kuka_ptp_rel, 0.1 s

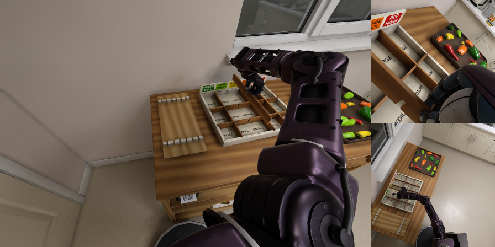R joints 119 70 -141 65 72 -80 106, 410 -624 165, 0 0 -100, -31 -95 0, 1, tips 14 34 104, 18 48 104, 3 47 106, -12 48 101, -23 54 92. Torso joints 685. Base. Head -34 49. Camera 115 -48 583, 54 -37 -75, -56 -83 0

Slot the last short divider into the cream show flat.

PTP_REL {A1 -1.50, A2 -0.42, A3 0.23, A4 -0.80, A5 0.46, A6 1.19, A7 -0.01}
GRIP(0.0)
SET_base({forward -0.1, left -0.1, turn_left 0.04})
